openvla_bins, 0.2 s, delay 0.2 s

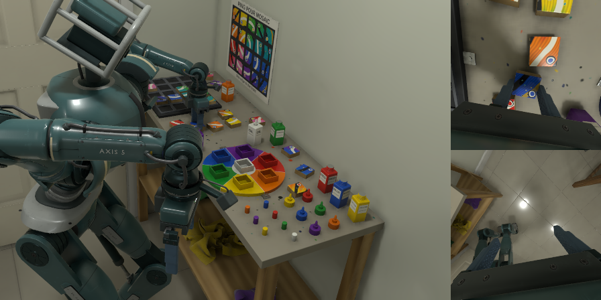R -82 172 889, -7 84 53, -17 51 -84, 110. L -108 -101 1838, -7 84 54, 40 52 -76, 47. Base. Camera 923, 7 -84 -53

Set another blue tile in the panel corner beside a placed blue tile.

128 128 128 128 128 128 255 106 101 137 128 127 127 91 128 128 128
